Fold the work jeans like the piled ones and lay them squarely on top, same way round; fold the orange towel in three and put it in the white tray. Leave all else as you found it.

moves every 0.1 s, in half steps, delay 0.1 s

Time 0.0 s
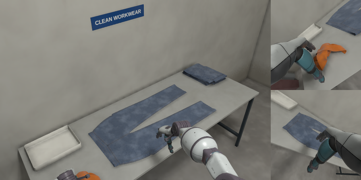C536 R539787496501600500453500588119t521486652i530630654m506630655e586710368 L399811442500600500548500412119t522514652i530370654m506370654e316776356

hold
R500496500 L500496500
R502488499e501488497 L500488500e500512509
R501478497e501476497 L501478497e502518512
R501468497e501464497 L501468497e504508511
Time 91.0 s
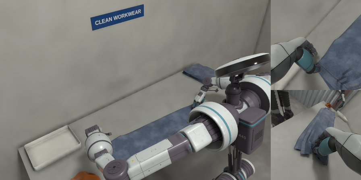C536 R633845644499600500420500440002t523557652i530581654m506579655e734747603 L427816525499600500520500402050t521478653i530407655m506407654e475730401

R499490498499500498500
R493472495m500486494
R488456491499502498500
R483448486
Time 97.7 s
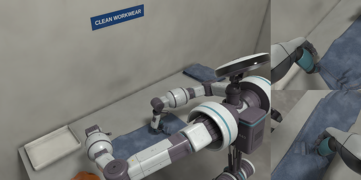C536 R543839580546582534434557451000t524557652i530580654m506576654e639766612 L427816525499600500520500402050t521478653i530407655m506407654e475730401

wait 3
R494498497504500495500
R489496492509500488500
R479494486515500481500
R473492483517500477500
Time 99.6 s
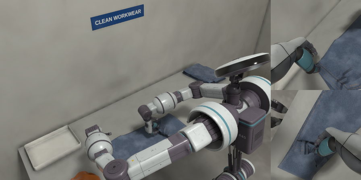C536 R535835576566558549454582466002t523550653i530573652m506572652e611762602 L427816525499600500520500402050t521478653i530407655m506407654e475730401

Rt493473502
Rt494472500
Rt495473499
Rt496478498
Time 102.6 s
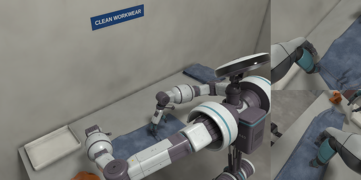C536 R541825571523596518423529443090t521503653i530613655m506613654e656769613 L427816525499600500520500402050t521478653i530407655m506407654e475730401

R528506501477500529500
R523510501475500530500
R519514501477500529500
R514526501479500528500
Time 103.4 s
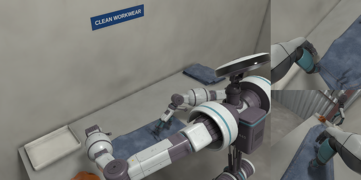C536 R547833571485598490421482441090t521503653i530613655m506613654e686780606 L427816525499600500520500402050t521478653i530407655m506407654e475730401

R502518499495500507500
R496508497497500504500
R494502497
R488500491
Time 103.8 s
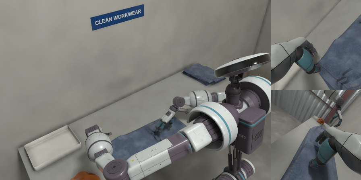C536 R546835571480597486422476442090t521503653i530613655m506613654e687781605 L427816525499600500520500402050t521478653i530407655m506407654e475730401

R483502486
R476500481
R471500480
R466498475
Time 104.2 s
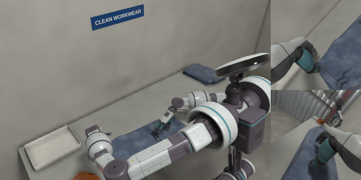C536 R543836568480597486422476442090t521503653i530613655m506613654e684783604 L427816525499600500520500402050t521478653i530407655m506407654e475730401

R463498474
R462494475
R460494476
R462496475
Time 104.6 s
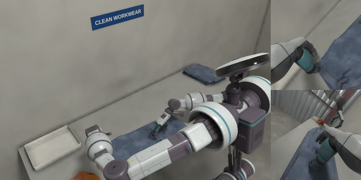C536 R535835562480597486422476442090t521503653i530613655m506613654e674785603 L427816525499600500520500402050t521478653i530407655m506407654e475730401

R462502475
R460506476
R460510476
R461510474
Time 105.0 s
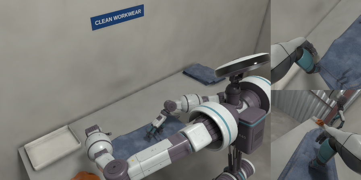C536 R526835557481597486422476442090t521503653i530613655m506613654e665788601 L427816525499600500520500402050t521478653i530407655m506407654e475730401

R462510475
R466500480
R472490486e470496500
R479476491
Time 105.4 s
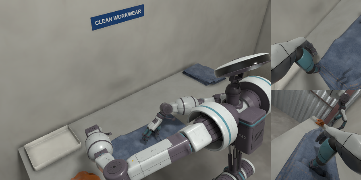C536 R519837553481597486422476442090t521503653i530613655m506613654e659790599 L427816525499600500520500402050t521478653i530407655m506407654e475730401

R482468492
R487466493
R492466498
R496474500
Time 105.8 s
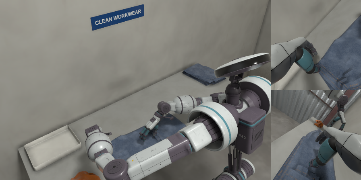C536 R515830551480597486422476442090t521503653i530613655m506613654e654787601 L427816525499600500520500402050t521478653i530407655m506407654e475730401

R498484501
hold
hold
hold
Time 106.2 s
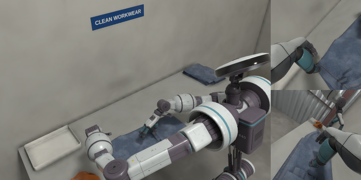C536 R515827551480597486422476442090t521503653i530613655m506613654e654786601 L427816525499600500520500402050t521478653i530407655m506407654e475730401

R503498501 L500500500500502500500t500498500i500502500m500502500
R505494504 Lt500496500m500501500
R510490510502500499500 L502500499500504500500t501491498i500505499m500503499
R517484514 L501500497500506500500t500499500i500501500m500501500
R522478520501500497500 L501500497500508500500i500499500
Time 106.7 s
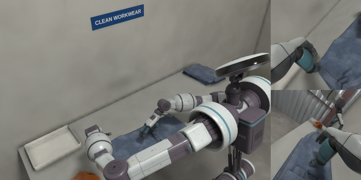C536 R516826553481597487422477442090t521503653i530613655m506613654e656785602 L427816525499600500518500402041t522472653i530411654m506409654e475730401

R527474524501500497500 L501500497500508500500
R534468529503500496500 L503500496500510500500
R541464534503500496500 L502500495500512500500t500501500
R545460541503500496500 L502500495502516499500
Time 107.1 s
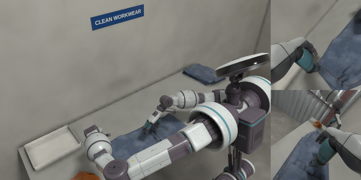C536 R522821557482598488422478442090t521503653i530613655m506613654e660782605 L427816524499600500513500401045t521475653i530409654m506409654e475730401

R551462547502500495500 L502500495502516499500
R557466551502500495500 L503500494500518500500
R562476555503500496500 L503500494500518500500
R566486558503500496500e563466520 L503502494499520498500
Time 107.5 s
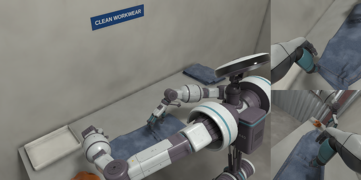C536 R534812568485598490421482442090t521503653i530613655m506613654e673774611 L428816523499600501499501400046t521475653i530409654m506409654e475731401

R566494558502500495500e563466516 L502502492499520498500
R566496558502500495500 L502502492500520500500
R566496559503498494500 L501500493500520500500
R567498561 L502504492500520500500
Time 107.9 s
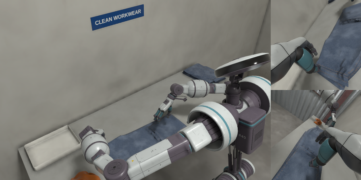C536 R548810580487599492420485441090t521503653i530613655m506613654e687768613 L428816521499600501485501401046t521475653i530409654m506409654e475733403

R566498559502500495500 L502502492500518500500
R567498561502500495500 L503502494498520501500
R567496561503500496500 L503502494497520499500
R567498561503500496500e559464500 L503504494499520498500
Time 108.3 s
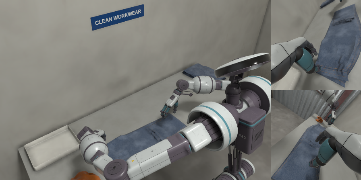C536 R563810593490599494420488441090t521503653i530613655m506613654e700762613 L429817520499600501470500405046t521475653i530409654m506409654e474735404

R567500561503500494500 L502504492500518500500
R568498563 L502504492500518500500
R568498563503500496500 L502504492500520500500
R570498562503500496500 L503504494500520500500
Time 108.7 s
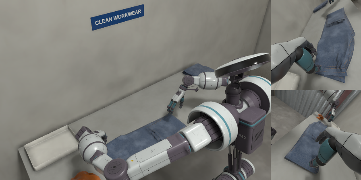C536 R577809606493600496420491441090t521503653i530613655m506613654e712756612 L429817518499600501458500409046t521475653i530409654m506409654e474737406

R570498562502500495500 L502504495500520500500
R571500564502500495500 L501506493499520498500
R569500565503500496500e544466492 L502506492497520499500
R570498566503500496500 L503510494498520501500
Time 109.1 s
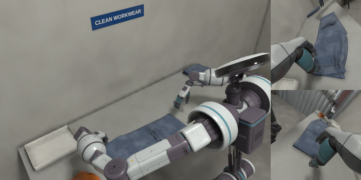C536 R592809619495600497420494440090t521503653i530613655m506613654e722750610 L430818517500600501445501417046t521475653i530409654m506409654e474739409

R572498566503500496500 L503514494500520500500e495506516
R572500566 L503520494500518500500
R572500566503500496500 L501522493500518500500
R569498565 L502524495500518500500
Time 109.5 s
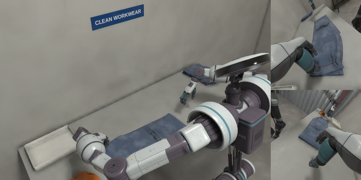C536 R608809633496600499420496440090t521503653i530613655m506613654e730744608 L431822515500600501434500425046t521475653i530409654m506409654e473741412

R566500559503500496500 L502526495500518500500
R558502553 L503526496498516501500
R551500547501500497500e514482497 L502522495498514501500
R544500542501502497500e511482499 L503518496500512500500
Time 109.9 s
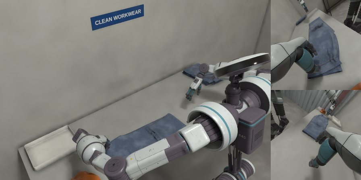C536 R621809645498600500420498440090t521503653i530613655m506613654e734741606 L431827514500600501425500434046t521475653i530409654m506409654e473744416

R538500536 L501516497500510500500
R530502527501500497500 L501514497498506501500
R525500521 L501512497498506501500
R517500514
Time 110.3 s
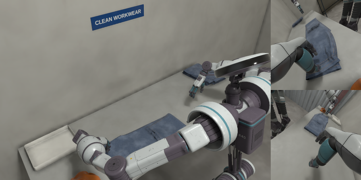C536 R628809652499600500419499441090t521503653i530613655m506613654e736739606 L431830513500600501421500439046t521475653i530409654m506409654e473745417

R509500509 L500504500
R505500504
R501500502
hold
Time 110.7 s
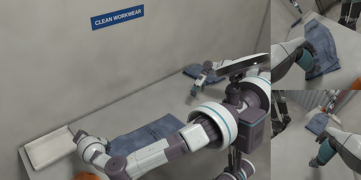C536 R631808654499600500420500441090t521503653i530613655m506613654e736739605 L431831513499600500420500440046t521475653i530409654m506409654e473746418

hold
L493512495
L487524489
L487538489
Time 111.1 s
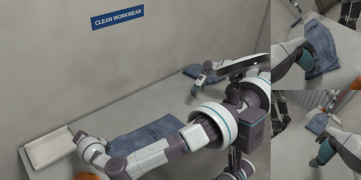C536 R631809654500600500420500441090t521503653i530613655m506613654e736739605 L430833512499600500420500440046t521475653i530409654m506409654e473747419

L490544494
L496544497
L500536500
L500520500500500500500
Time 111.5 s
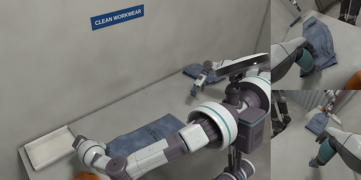C536 R631809654500600500420500441090t521503653i530613655m506613654e736739605 L429842511500600500420500440046t521475653i530409654m506409654e474751421

hold
L500500500
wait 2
L500504500
L500506500
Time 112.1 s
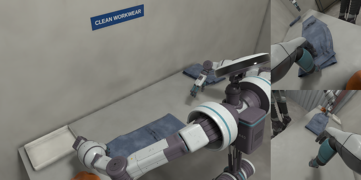C536 R631809654500600500420500441090t521503653i530613655m506613654e736739605 L429843511500600500420500440046t521475653i530409654m506409654e474752422

L500508500
L500508500
L500508500
L501508502
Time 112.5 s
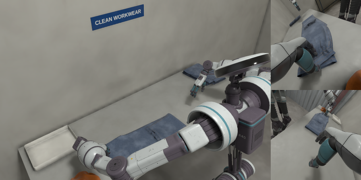C536 R631809654500600500420500441090t521503653i530613655m506613654e736739605 L429844511500600500420500440046t521475653i530409654m506409654e474752422

L501508502
L500508500
hold
L500508500m500499501
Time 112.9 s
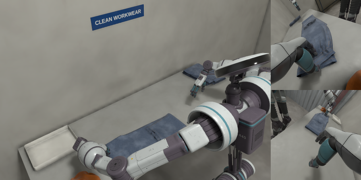C536 R631809654500600500420500441090t521503653i530613655m506613654e736739605 L429845511500600501420501440045t521475653i530410654m506410654e474753423

hold
Li501499501m500498501
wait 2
Lt500496500i500502500m500503500
Lt500494500i500505500m500505500
Li500505500
Lt500495500i500505500m500505500
